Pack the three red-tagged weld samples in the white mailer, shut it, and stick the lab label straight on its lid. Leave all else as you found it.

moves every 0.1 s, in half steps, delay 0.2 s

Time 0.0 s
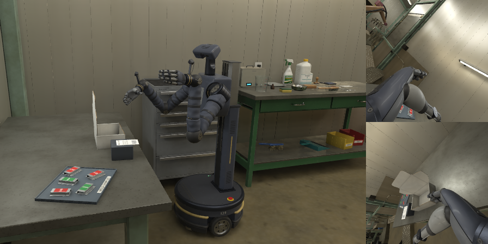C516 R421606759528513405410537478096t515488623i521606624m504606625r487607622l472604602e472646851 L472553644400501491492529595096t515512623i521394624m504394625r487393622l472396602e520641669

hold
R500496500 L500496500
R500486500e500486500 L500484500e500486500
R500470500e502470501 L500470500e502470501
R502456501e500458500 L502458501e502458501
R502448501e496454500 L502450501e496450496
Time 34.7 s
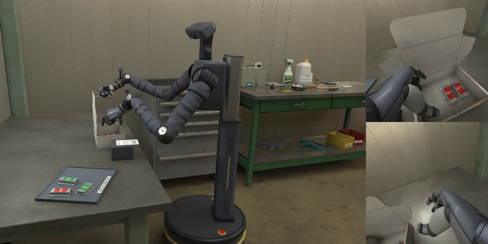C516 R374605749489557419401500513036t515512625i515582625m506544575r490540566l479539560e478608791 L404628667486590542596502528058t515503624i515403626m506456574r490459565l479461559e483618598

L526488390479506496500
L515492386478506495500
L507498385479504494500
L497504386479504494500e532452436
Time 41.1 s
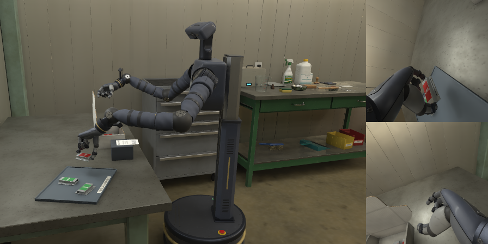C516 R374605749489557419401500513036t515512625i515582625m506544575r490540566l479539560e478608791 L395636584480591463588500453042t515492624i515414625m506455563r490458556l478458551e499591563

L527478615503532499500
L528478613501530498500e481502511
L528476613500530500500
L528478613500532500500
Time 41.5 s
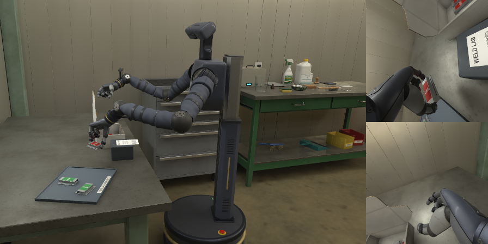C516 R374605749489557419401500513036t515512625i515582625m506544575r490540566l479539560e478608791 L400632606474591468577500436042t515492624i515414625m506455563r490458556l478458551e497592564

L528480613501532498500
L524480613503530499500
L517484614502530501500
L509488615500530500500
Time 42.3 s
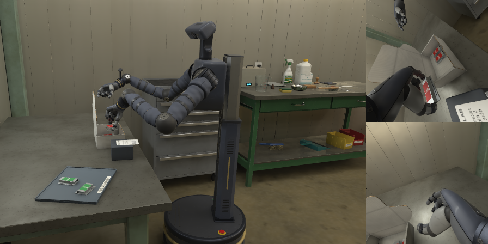C516 R374605749489557419401500513036t515512625i515582625m506544575r490540566l479539560e478608791 L404626659463591483540500408042t515492624i515414625m506455563r490458556l478458551e477600583

L451522570502512501500
L465516547502508501500
L482506522
hold
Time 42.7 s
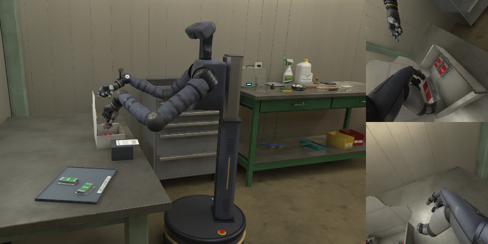C516 R374605749489557419401500513036t515512625i515582625m506544575r490540566l479539560e478608791 L394631675462591487531500405042t515492624i515414625m506455563r490458556l478458551e468602598

hold
hold
hold
hold
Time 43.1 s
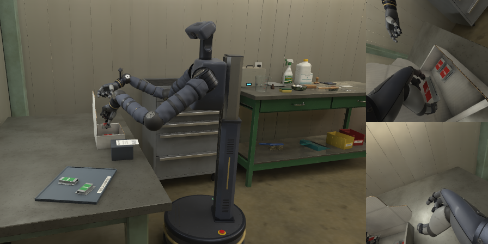C516 R374605749489557419401500513036t515512625i515582625m506544575r490540566l479539560e478608791 L394631675461591488531500405042t515492624i515414625m506455563r490458556l478458551e467602598

hold
L503498499
hold
L501500498
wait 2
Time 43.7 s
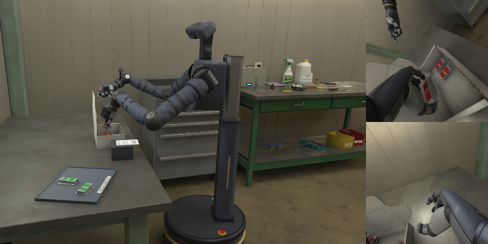C516 R374605749489557419401500513036t515512625i515582625m506544575r490540566l479539560e478608791 L394631675461591488531500405042t515492624i515414625m506455563r490458556l478458551e468602598

L496516500
L487542500
L480564499
L479576496
L487576495
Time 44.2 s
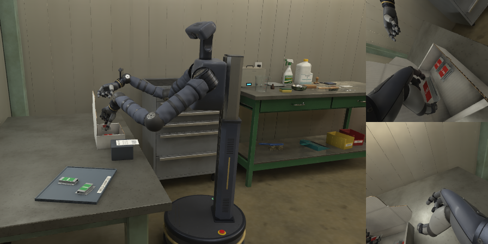C516 R374605749489557419401500513036t515512625i515582625m506544575r490540566l479539560e478608791 L392637675461591488531500405042t515492624i515414625m506455563r490458556l478458551e468604600

L494568495
L498554495
L500540496
L501522498
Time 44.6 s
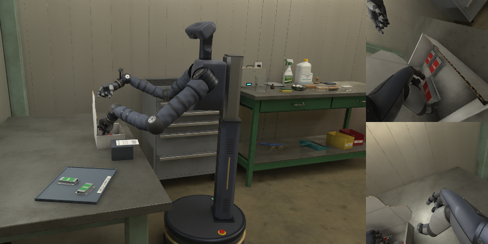C516 R374605749489557419401500513036t515512625i515582625m506544575r490540566l479539560e478608791 L389654674461591488531500405042t515492624i515414625m506455563r490458556l478458551e471609602

hold
Lt502482499r500499499
hold
Rt500502500i500498500 L501504498t503484499i501516499
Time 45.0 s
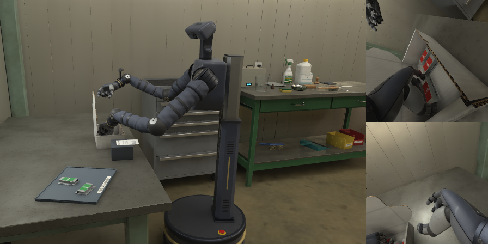C516 R374605749489557419401500513036t515512625i515582625m506544575r490540566l479539560e478608791 L389657673461591488531500405042t514492624i515414625m506455563r490457556l478458551e471610602

Rt500510500i500490500 Lt501493500i500507500
Rt500512500i500488500 Lt500501500i500499500r500501500
Rt500511500i500489500 L502504496t500502500i500498500
Rt500505499i500494499m500500499l500500499 Lt500503500i500498500
Rt500499500i500499500 L501502498t501504500i500497500
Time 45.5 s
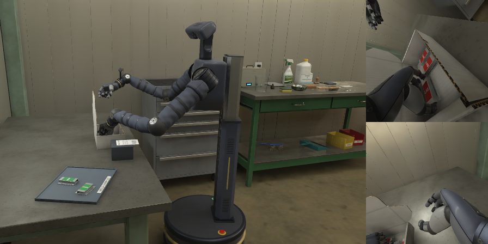C516 R374605749489557419401500513019t515523625i516570625m506544575r490540566l479539560e478608791 L389657673461591488531500405045t514493624i515411625m506455563r490458556l478458551e471610602

Rt500502499i500496499 L500502500t501508500i500495500m500501504r500500503l500501501
Rt501517496i502483496m500500498r500500498l501500499 L499484502t502508500i501494500m500500506r500501504l501502505
Rt499502500i499500500m500500501r500500501l500500501 L500458504t503507500i501495500m500500506r500502507l500501503
Rt501510498i501492498m500500499r500500499l500500499 L504424506500500500500t501502500i501500500m500500506l501502504
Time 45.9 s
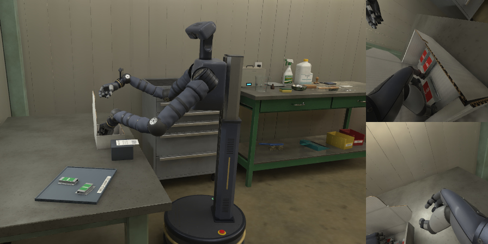C516 R374605749489557419401500513010t516528623i516563624m506544573r490540565l479539559e478608791 L389656673461591488531500405054t514500624i515406625m506456566r490458558l478459553e471609602

Rt499493502i498509502m500500501r500500501l500500501 L513404505t500499500i500502500m500501505r500501504l501502503
L524406492508492497500
Rm500500501 L535422471521480493500m500500502r500500502l500500502
L538448452535468489500t500499500
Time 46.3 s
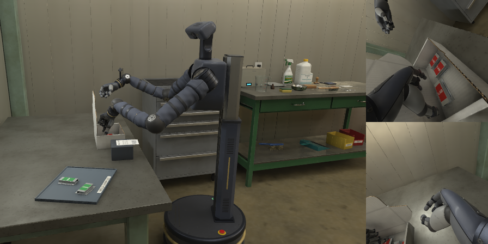C516 R374605749489557419401500513010t515529624i515565625m506544574r490540566l479539559e478608791 L392638674462592489533502406054t515501624i515406625m506457573r490460564l479462557e469605598

L538474438543462486500e563514433
R505484485507498504500i500501500 L535490435546458485500r500500501l500499501
R512464468518494509500 L533496434546458485500
R520438447528488516500 L533498434546458485500
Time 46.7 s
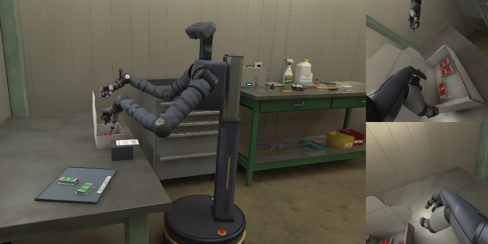C516 R375604748489559420401499512014t515527624i515567625m506544574r490540566l479539560e478607791 L401630663471595508558524422054t515500624i515406625m506456574r490460566l479461559e482607585

R527420429537482521500 L531498435547458486500
R526416412542482523500 L527496437547458486500
R518424402542482523500 L522494439546458485500
R507440394537484521500 L515492445547456483500
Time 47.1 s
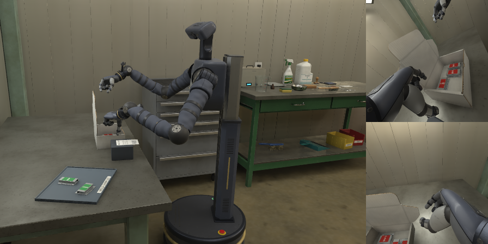C516 R380587732486578439402480497014t515526624i515567625m506544574r490540566l479539560e472601791 L408629648474590536583539461054t515500624i515406625m506456574r490460566l478461559e501611575

R495458390533486519500 L507490450547456483500
R484474389528488516500 L497484456546458485500
R478482388524490514500 L489480459546458485500
R477490390522490514500 L477476466546458485500
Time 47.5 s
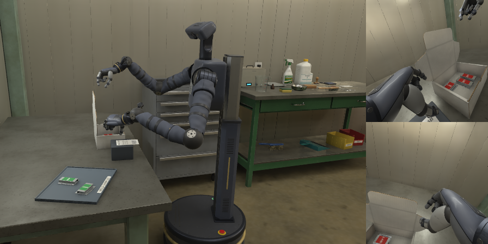C516 R379579712481587455406471483014t515526624i515567625m506544574r490540566l479539560e460594780 L409626639470579554593537498054t515500624i515406625m506456574r490460566l478461559e515616575

R477496394521492513500 L467470472546456485500
R482514421515494510500 L458466477546456485500
R488534453508496506500 L453462483545458487500
R494548481504498502500 L455464486540462487500
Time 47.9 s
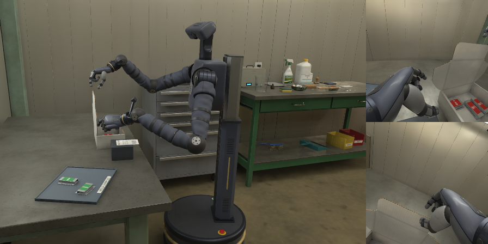C516 R374580689476591468410466471014t515526624i515567625m506544574r490540566l479539560e451588764 L401618632456559568589517543054t515500624i515406625m506456574r490460566l478461559e516626587

R498550495 L462470490535466489500
R500534500 L476482495521478493500
R502514501 L490492497508492497500
hold
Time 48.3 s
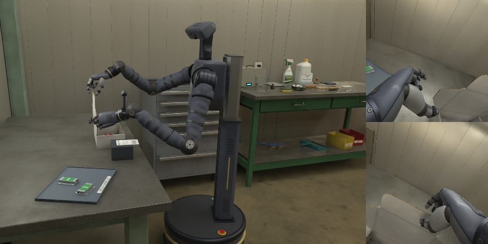C516 R373589688476592468411466471014t515526624i515567625m506544574r490540566l479539560e453593763 L394612631446547570579500561054t515500624i515406625m506456574r490460566l478461559e508632600

hold
Rt500502500i500499500
Rt500505500i500496500
hold
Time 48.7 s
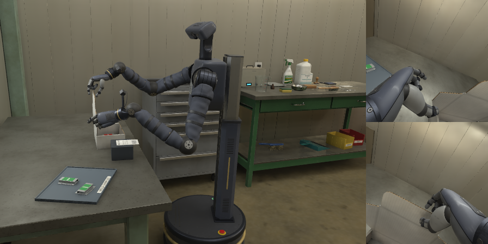C516 R373589688476592468411466471014t515527624i515567625m506544574r490540566l479539560e453593763 L394612630446547570579500561054t515500624i515406625m506456574r490460566l478461559e508632601

Rt500505500i500496500
Rt500504500i500496500
Rt500504500i500496500
Rt500504500i500495500
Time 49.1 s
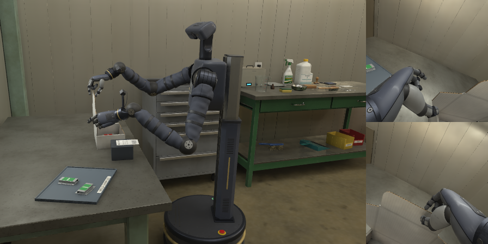C516 R373589688476592468411466471005t515533624i515563625m506544574r490540566l479539560e453593763 L394612630446547570579500561054t515500624i515406625m506456574r490460566l478461559e508632601

Rt500504500i500495500
Rt500504500i500495500
Rt500505500i501495500
Rt500505500i501495500
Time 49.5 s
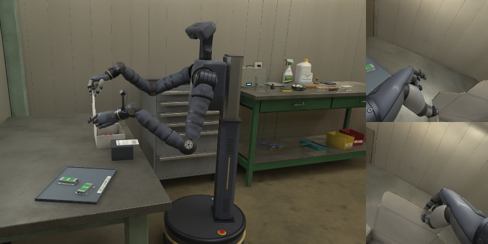C516 R373589688476592468411466471000t515538625i516556626m506544574r490540566l479539560e453593763 L394612630446547570579500561054t515500624i515406625m506456574r490460566l478461559e508632601

Rt500501500
Rt501506497i501493497m500500499r500500499l500500499
Rt501511495i502488495m500500497r500500497l501500497
Rt501515494i502487494
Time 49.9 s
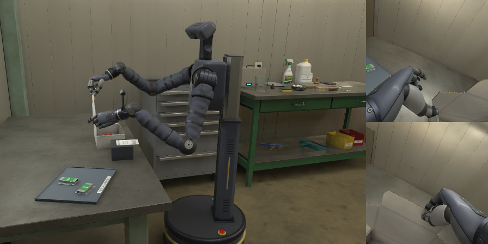C516 R373589688476592468411466471000t515538625i517554626m506544574r490540566l479539560e453593763 L394612630446547570579500561054t515500624i515406625m506456574r490460566l478461559e508632601

R515502505496500512500m500500497r500500497l501501497
R537506512491500527500t501514495m500500497r500500497l501500497
R549514518487500538500m500500497l500500498
R554522518487500543500m500500497r500500497l500500498
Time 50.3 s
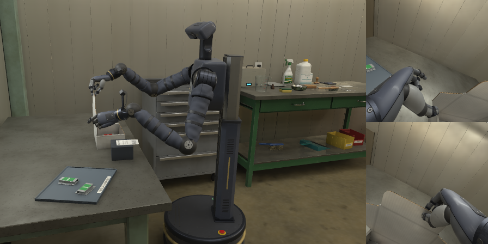C516 R376589689467588466414457472000t515540624i516554625m506544570r490540562l479540556e457598767 L394612630446547570579500561054t515500624i515406625m506456574r490460566l478461559e508632601

R552532517487500543500
R546540516486500542500t501511496i503486494m500500497r500501497l500501498
R537546512486500540500
R529552510489502535500t500507498m500500497l500501498
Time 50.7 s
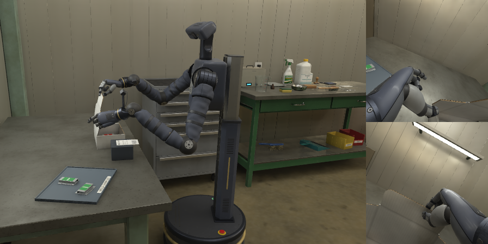C516 R387592692441569457433429478000t516544623i516556626m506544567r491540559l479540553e474615775 L394612630446547570579500561054t515500624i515406625m506456574r490460566l478461559e508632601

R521560506488502537500t500505499m500501497r499501498
R515568505487500543500
R510578503486500546500
R504586502485500548500t500508497r500502499l500501499
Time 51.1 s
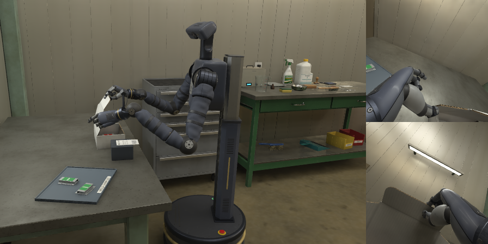C516 R392599694424543451458410486000t516545623i518558626m506545563r490541556l479541551e495631769 L394612630446547570579500561054t515500624i515406625m506456574r490460566l478461559e508632601

R494588499486500545500i501480493
R488570496487500538500t500508496
R490546497492502525500i502482494
Rt502510496
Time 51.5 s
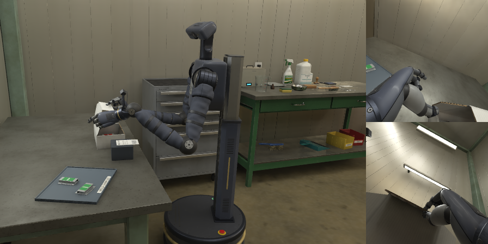C516 R393612694415506448494400498000t515544623i515561627m506545563r490543555l478542551e509639745 L394612630446547570579500561054t515500624i515406625m506456574r490460566l478461559e508632601

R495516502i504479493
hold
Rt501508497i501481494 Lt500497500i500502500
Rt500504499i500491498 Lt500489500i500511500
R495514497t499500500i499500500 Lt500487500i500512500
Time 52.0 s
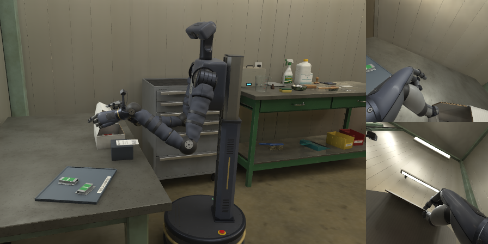C516 R393612694414503448497400499000t516544623i517562627m506545563r490543555l478542551e508639742 L394612630446547570579500561053t515499624i515407625m506456574r490460566l478461559e508632601

Rt500498500i501501500 Lt500487500i500512500
R498510499t500496500i500501499 Lt500489500i500512500
Rt500495500i500500499 Lt500490500i500512500
R499506502t500488501i500502498m500499504r500499502l500499501 L500500500t500491500i500510500
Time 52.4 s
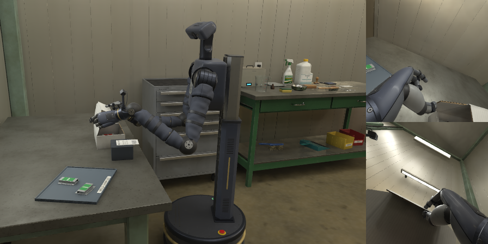C516 R392613694414504449496400499000t515544623i516568628m506545563r490543555l478542551e508639742 L394612630446547570579500561032t515486624i515420625m506456574r490460566l478461559e508632601

R512502506t500487501i499500497m500498507r500498506l501498505 Lt500493500i500505500
R531500514t500489501i499497496m500498508r500499504l500498504 Lt500498500i500503500
R534496531497496487500t500494501i499494497m500500506r500499507l500500504 Lt500501500
R521492551491492473500t500497500i500493498m500501504l500499504 Lt500496499i500507499m500500499r500500499
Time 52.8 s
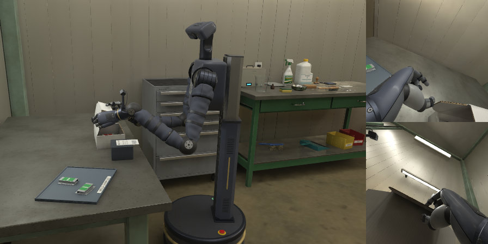C516 R395613694414505449496400498012t515531624i516574626m506543568r490541559l478540554e512640744 L394612630446547570579500561017t515475624i515431626m506456574r490460566l478461559e508632601

R500490567487490460500t500498500i500493499m500500502r500499505l501499504 Lt500499500i500501500m500500501r500499500
R480490575483488449500m500500502r500500502 Lt500493499i500507499m500500499r500500499l500500499
R470492581481486444500i500494500r500500501 Lt500500501i500497500m500500501r500500501l501500500
R468492580481486444500l500500501
